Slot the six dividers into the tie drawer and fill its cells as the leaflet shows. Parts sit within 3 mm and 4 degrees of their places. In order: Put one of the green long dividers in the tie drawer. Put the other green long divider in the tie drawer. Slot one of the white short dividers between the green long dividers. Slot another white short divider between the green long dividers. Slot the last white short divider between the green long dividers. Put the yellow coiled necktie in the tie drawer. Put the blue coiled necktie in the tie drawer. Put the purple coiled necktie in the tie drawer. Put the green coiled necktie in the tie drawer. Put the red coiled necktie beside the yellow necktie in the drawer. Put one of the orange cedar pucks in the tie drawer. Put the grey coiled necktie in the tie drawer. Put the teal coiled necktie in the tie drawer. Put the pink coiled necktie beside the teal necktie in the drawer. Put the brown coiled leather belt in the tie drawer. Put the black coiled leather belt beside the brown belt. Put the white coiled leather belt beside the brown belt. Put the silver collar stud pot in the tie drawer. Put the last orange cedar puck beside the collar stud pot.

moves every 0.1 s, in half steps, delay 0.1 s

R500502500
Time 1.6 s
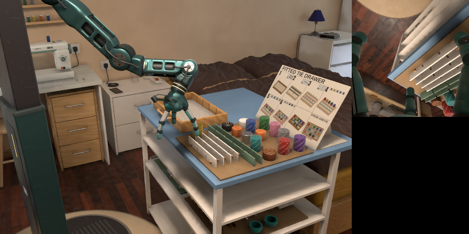C523 R493644555500600500579500561148t500416653i573542653m427542653e443576575

R502502499
R505504497499504498500
R508504492498508493500
R512504486496512491500
R517504481495516486500
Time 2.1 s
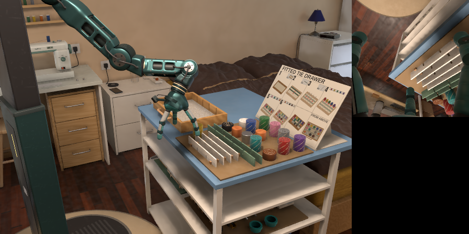C523 R494644554502600499581499559148t500416653i573542653m427542653e443576575

R520504476494522482500
R522506470493528480500
R525504463492534475500
R527502457492538473500
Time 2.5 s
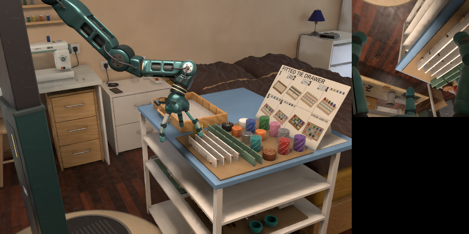C523 R498644549514599493589491545148t500416653i573542653m427542653e442576573

R526498451491544471500
R524496444491550469500
R521494439492554467500
R516492434492558465500
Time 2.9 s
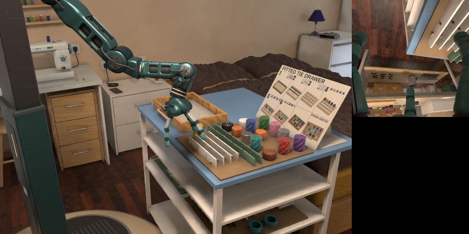C523 R504643538530593479595473516148t500416653i573542653m427542653e440577569

R511488429492564463500
R503486427494570464500
R495486427496574464500
R485488426498576465500
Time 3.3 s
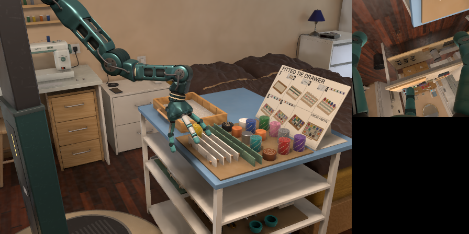C523 R507640522538582458582448474148t500416653i573542653m427542653e438578565

R477488426500580465500
R469490431504582466500
R461492439506582466500
R457496446510584467500
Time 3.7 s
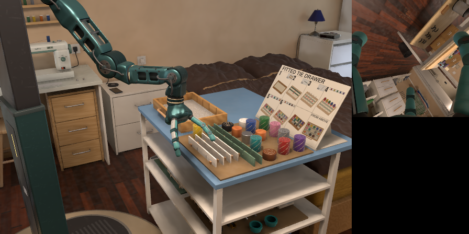C523 R501637505524573437531432434148t500416653i573542653m427542653e433579559

R456500454512584468500
R456502463516584469500
R455506473520582470500
R459506482522578470500
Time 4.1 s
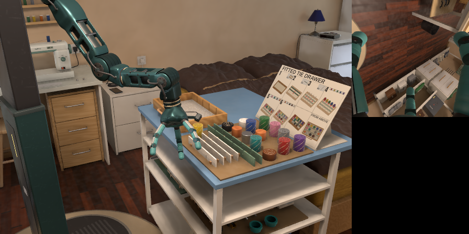C523 R491636495501577437469440426148t500416653i573542653m427542653e429580555

R464508489521576472500
R468506494523572473500
R475506500527568474500
R483504504526564476500
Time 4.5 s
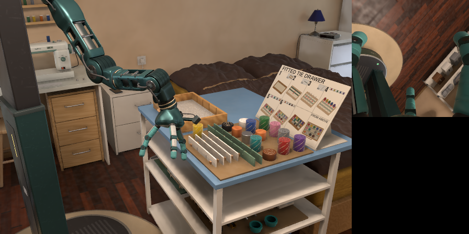C523 R483637494488587452427459445148t500416653i573542653m427542653e426581553

R488504505526558477500
R492502508526552479500
R496498507524546479500
R501496506521540480500
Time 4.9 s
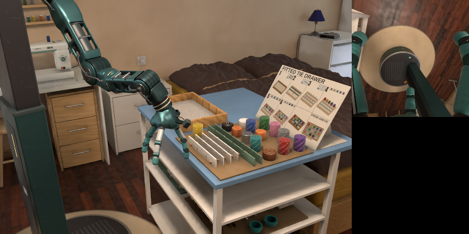C523 R480638496488596477404482478148t500416653i573542653m427542653e422582550

R502496507520536484500
R503496505517530488500
R503498503513522489500
R503498503510516492500
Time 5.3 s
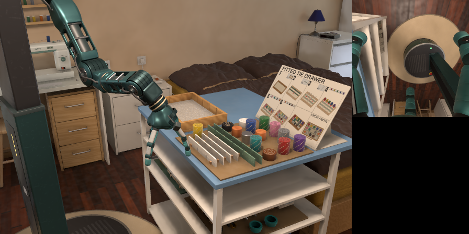C523 R481636497496600494400496503148t500416653i573542653m427542653e420583549

R503498503508512494500
R502500500
hold
hold
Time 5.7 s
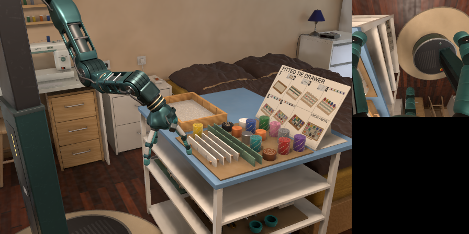C523 R482636498500600500401500512148t500416653i573542653m427542653e419583548

hold
hold
R500504500
hold
R500504500
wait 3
B500500493
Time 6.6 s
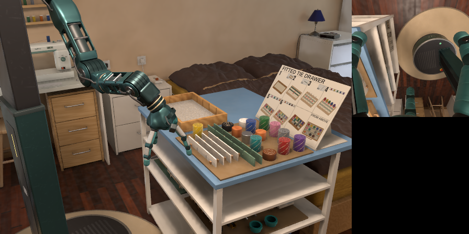C523 R482636498500600500401500512148t500416653i573542653m427542653e419583548

B500500479
R499502498 B500500462
B500500448
B500500438
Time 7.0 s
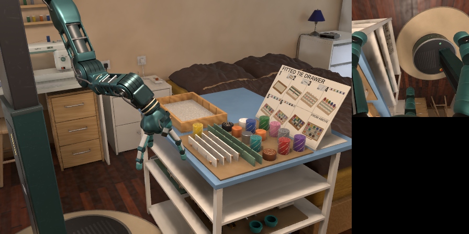C523 R473636487500600500402500522148t500416653i573542653m427542653e416583544

R499502498 B500500432
R499502498500502500500 B500500432
B500500436
B500500445
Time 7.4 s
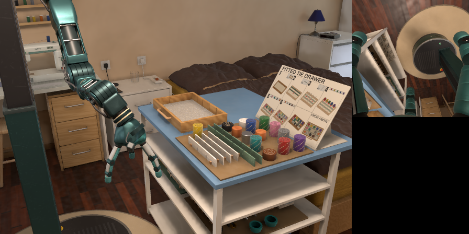C523 R456636470500600500408500539148t500416653i573542653m427542653e411583537

R501502502 B501500457
B501500473
R503504503 B501500490
R504504501500498500500 B508500500
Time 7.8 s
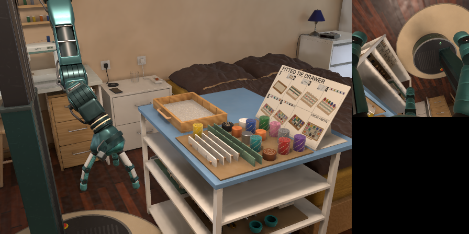C523 R445636461500600500413500550148t500416653i573542653m427542653e406583532

B522500502
R504502501 B537500501
B548500500
B556500500
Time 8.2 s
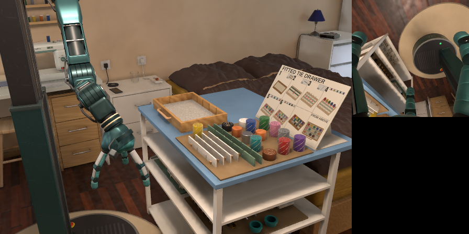C523 R455636464501600500413501549148t500416653i573542653m427542653e415583534

R508504502 B560500501
B559500501
B554500500
B545500500
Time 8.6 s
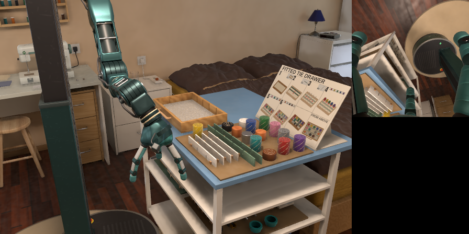C523 R484636472500600500413500549148t500416653i573542653m427542653e444583542

B533500500
B519500500
B506500502
B500500508
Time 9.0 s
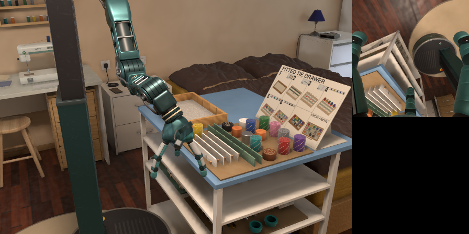C523 R494636474499600500413500548148t500416653i573542653m427542653e453583544

B499500518
B499500529
B499500539
R507504504 B500500548
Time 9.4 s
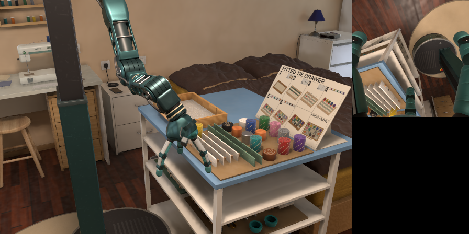C523 R498636479500600500410500543148t500416653i573542653m427542653e455583546

R503502503 B500500556
B499500563
B499500568
R500502500 B499500573
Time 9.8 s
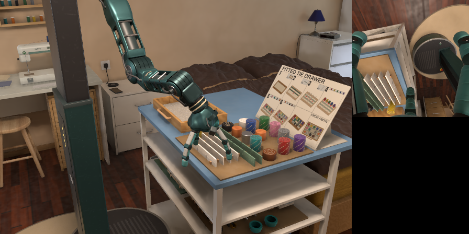C523 R516636495500600500404500527148t500416653i573542653m427542653e461583553

B499500577
B499500580
B500500581
B500500581
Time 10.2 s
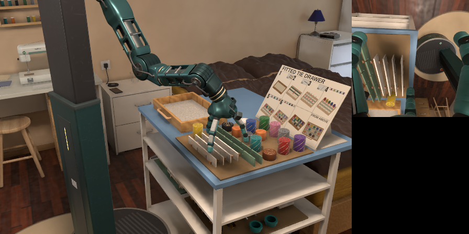C523 R534636521500600500400500504148t500416653i573542653m427542653e467583564

B499500579
B499500576
B499500573
B499500567
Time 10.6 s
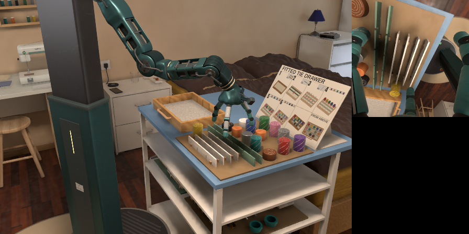C523 R546636550500600500402500480148t500416653i573542653m427542653e470583576

B499500560
B499500553
B500500545
R499502498 B500500535
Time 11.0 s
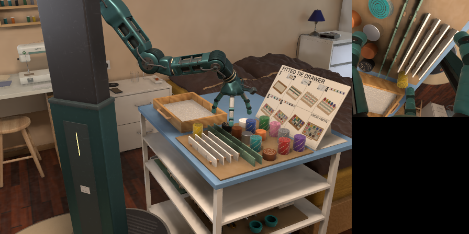C523 R549636573500600500407500463148t500416653i573542653m427542653e470583586

B500500526
B500500515
R501502496 B500500506
hold
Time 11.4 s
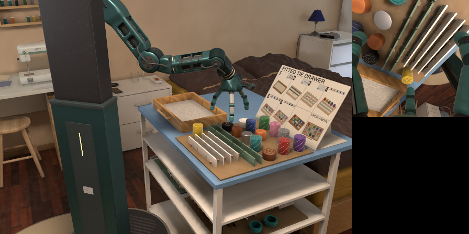C523 R550636582500600500410500457148t500416653i573542653m427542653e470583590

hold
hold
hold
R495504495500502500500t500503500i497498500m503498500
R491504487500504500500t500509500i492496500m508496500
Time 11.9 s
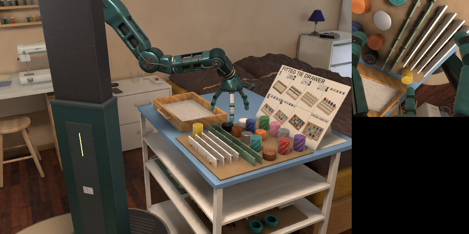C523 R550636581500600500410500457148t500416653i573542653m427542653e470583590

R492504490t500512500i490494500m510494500
Rt500510500i491495500m509495500
Rt500507500i491495500m509495500
Rt500505500i491495500m509495500
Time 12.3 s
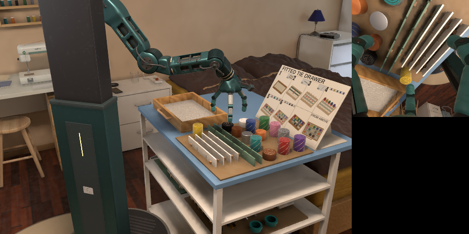C523 R548636579500600500409500459128t500428653i562536653m438536653e469584590

Rt500505500i491495500m509495500
Rt500506500i491495500m509495500
Rt500507500i490494500m510494500
Rt500508500i490494500m510494500
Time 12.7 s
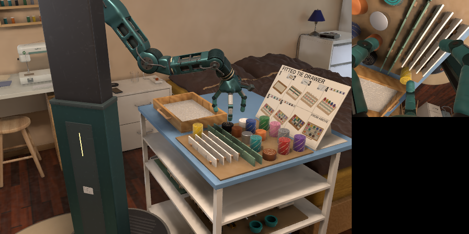C523 R548636579500600500409500459106t500435653i552530653m448530653e469584590

R500504500t500508500i490494500m510494500
R500514502t500508500i490494500m510494500e502510500
R500530502t500508500i490494500m510494500e502526500
R500544500t500508500i489494500m511494500e502538499
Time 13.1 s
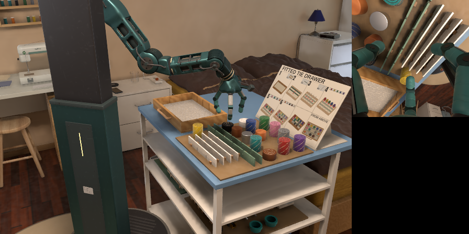C523 R548638580500600500409500459078t500447653i538522653m462522653e469586590

R500552498t500511500i489494500m511494500e502540499
R500548498t500512500i489493500m511493500e502540499
R500546500t500513500i489493500m511493500e502540500
R500542500t500513499i489494499m511494499e502540500
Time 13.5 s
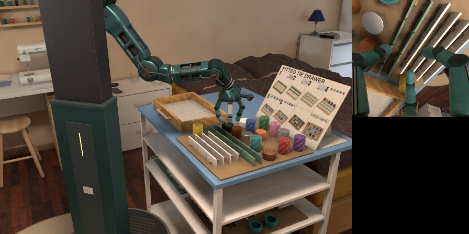C523 R548647579500600500409500459053t500458653i527515653m473515653e469593590

R500540500t500513499i494497499m506497499e502538500
R502540500t500513500i496498500m504498500e502538500
R502540500t500511500i498499500m502499500e502538500
R500540500t500503499i491495497m509495497e502540500
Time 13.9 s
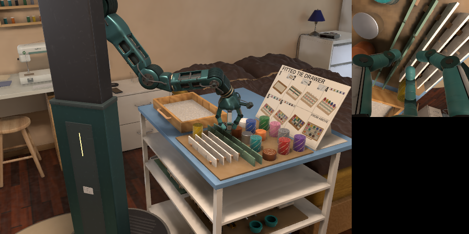C523 R548656579500600500409500459027t500475652i517510652m483510652e469602590

R500536500t500512494i481489490m519489490e502540500
R500526500t500503499i497498499m503498499e502536499
Rt500508498i495497497m505497497
Rt500496503i509505504m491505504
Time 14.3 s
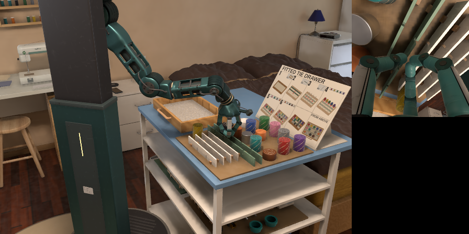C523 R548663579500600500409500459004t500486649i507504648m493504648e469610590

hold
hold
Rt500498501
R500508500
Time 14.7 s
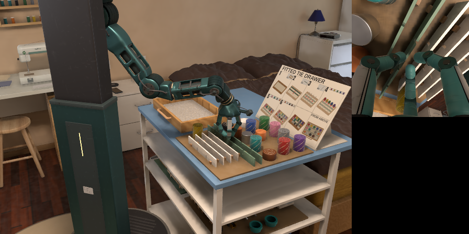C523 R549663579500600500409500459018t500482652i514508652m486508652e469610590

R500518500
R500526500
R500532500
R502530500
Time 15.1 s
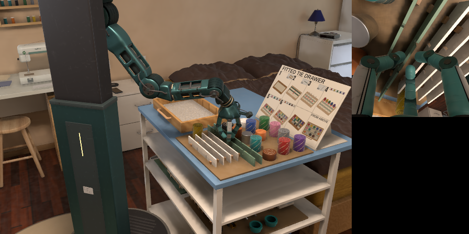C523 R548666579500600500409500459020t500481652i515509652m485509652e469610590

R502524500
R500514500500500500500
hold
R500504500
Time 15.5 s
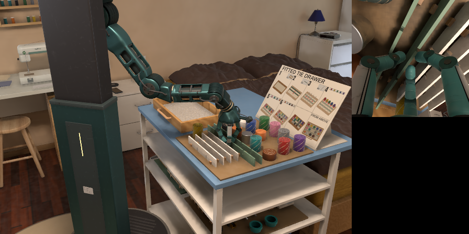C523 R549670579500600500409500459020t500481652i515509652m485509652e469610590

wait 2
Rt500504500i497498500m503498500
Rt500505500i496498500m504498500
Rt500505500i496498500m504498500
Rt500505500i496497500m504497500
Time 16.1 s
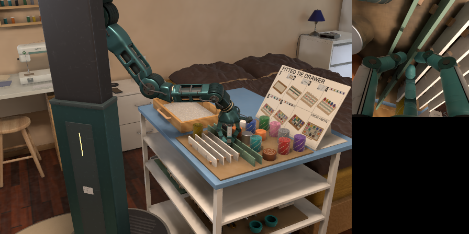C523 R549670579500600500409500459015t500485652i513508652m487508652e469610590

Rt500505500i496497500m504497500
Rt500499500i499500500m505497500
Rt500499499m505497499
Rm506496499
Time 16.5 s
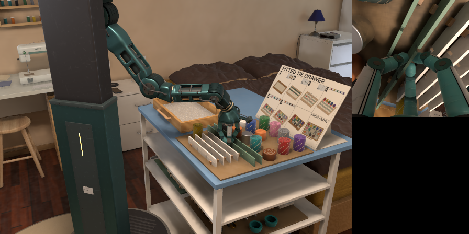C523 R549670579500600500409500459008t500487653i511506653m490506653e469610590

Rt500511496i489494494m511494493
Rt500522489i476486483m523487482
Rt500531481i467481471m532481469
Rt500531479i469482471m532481468
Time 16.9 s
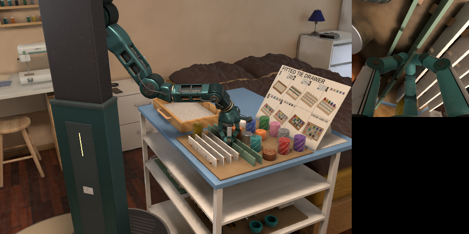C523 R549670579500600500409500459002t500487653i506504651m494503652e469610590

R500494500
R500468500
R500440502500496500500
R498412508500486500500
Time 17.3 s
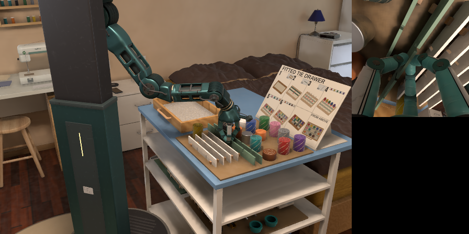C523 R549667579500600500409500459000t500488652i506503650m495503651e469610590

R496404517500470500500
R492420531500446502500
R490444541501428502500
R496464542502422500500
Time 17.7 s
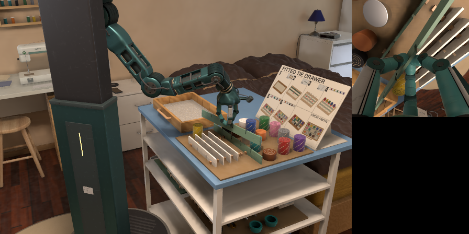C523 R547649583500600500421500439000t500488652i506503650m495503651e471609589

R507478541502420500500
R524486539500420500500
R543490535499420498500
R562496533496422491500
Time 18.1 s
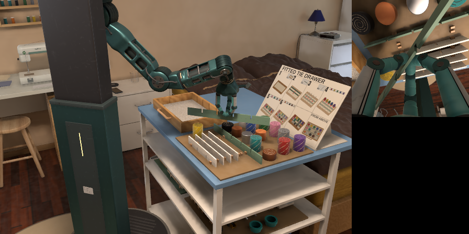C523 R550642593501600499475500403000t500488652i506503650m495503651e484598590

R570500535496424485500
R563504538491426477500
R551506543488428472500
R538506548486428472500
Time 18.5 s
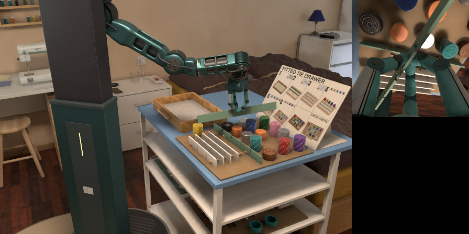C523 R564642601515599498530493405000t500488652i506503650m495503651e496583594

R529504552484428473500
R517506558483426477500
R512506562482426481500
R505508565479426485500
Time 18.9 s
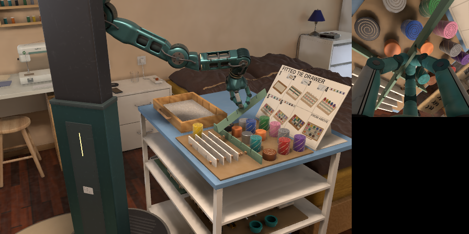C523 R569643611532595499568477431000t500488652i506503650m495503651e497582601

R498506567477426486500
R491506570476426490500
R489506569477426492500
R485504569477426494500
